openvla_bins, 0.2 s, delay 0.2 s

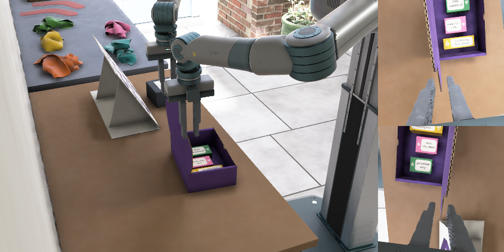R -70 -125 1576, 2 85 52, -97 14 -18, 24. L 3 18 1344, 2 85 53, 96 -16 23, 24. Base. Camera 959, -1 -85 -52

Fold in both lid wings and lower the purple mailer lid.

128 133 131 128 127 127 47 127 133 131 128 128 127 48 128 128 128
